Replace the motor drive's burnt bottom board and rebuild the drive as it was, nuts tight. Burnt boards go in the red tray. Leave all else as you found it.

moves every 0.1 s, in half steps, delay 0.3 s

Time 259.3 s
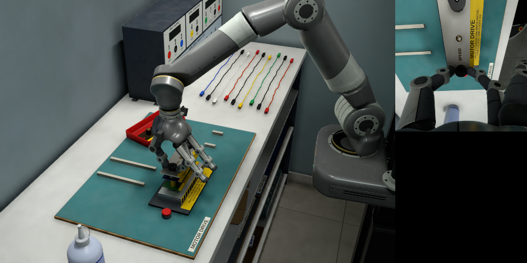C534 R481710522500600500585500447024t500474675i530622659m500521678r470622659e566591530

R500500500502606501500t500515495i500494504m500478491r500495504
R500498500502606501500i500498502r500498501
R498498499500604500500r500499500
R498500499499604502500i500502499
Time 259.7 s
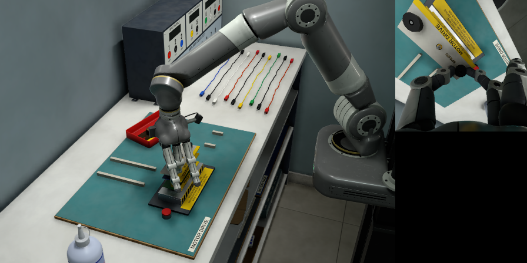C534 R481710522500600500533500405021t500476675i530610669m500520677r470610669e566591525

R500500500499606502500r500495503e502502469
R500498500500606500500r500493504
R500500500500604500500
R499500502500604500500
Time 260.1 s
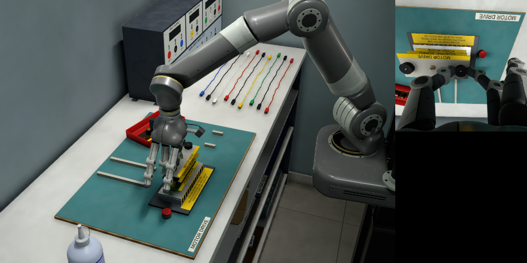C534 R481710522500600500454500411021t500476675i530609670m500520677r470608670e566592520

R499498502500606500500r500496502
R500500500500606500500e499510465
R500500500500608500500
R500498500500610500500i500501499r500497501
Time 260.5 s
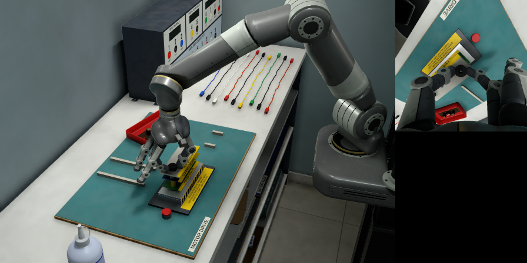C534 R481710522500600500404500473021t500476675i530607671m500520677r470601673e567593514

R500500500500610500500
R502500501500610500500
R502498501500610500500r500498501e500518454
R502500501500598500500
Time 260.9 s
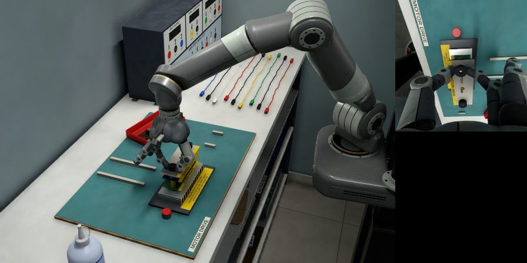C534 R481710522500600500422500563021t500476675i530605672m500520677r470597675e566596504

R500498500500556500500
R500498500500518500500
hold
hold
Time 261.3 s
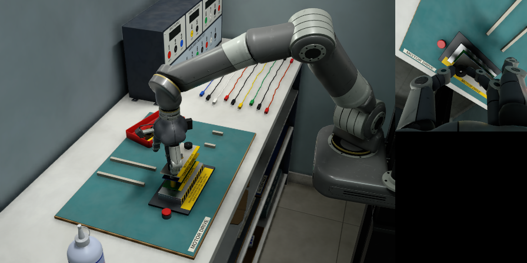C534 R481710522500600500479500598021t500476675i530603673m500521677r470595676e566599497

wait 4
Rt500510497i500503498m500485495
R500496500500490500500t500503499i500501499m500495499
R500494500500450500500t500499500i500501500m500501500
R500494500500408500500t500498500m500502500
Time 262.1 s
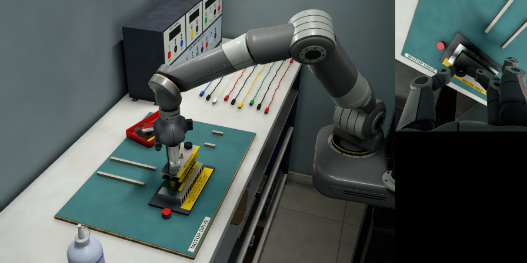C534 R481710522500600500480500598021t500476675i530603673m500521677r470595676e566599496

R500494500500390500500t500497500m500503500
R500496500500388500500t500497500
R500500500500390500500t500497500i500502499m500503500r500504498e499488533
R500500500500390500500i500504498r500507497
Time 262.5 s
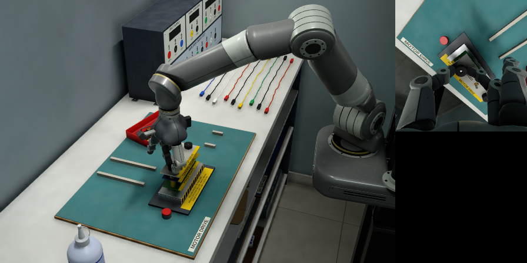C534 R481710522500600500445500584025t500475675i530602674m500523678r470595676e567597501

R500500500500392500500i500512492r500517491
R500500500500394500500i500513491m500501500r500516490
R502500501501396498500i500509493m500501500r500518487
R502500501501396498500i500506495
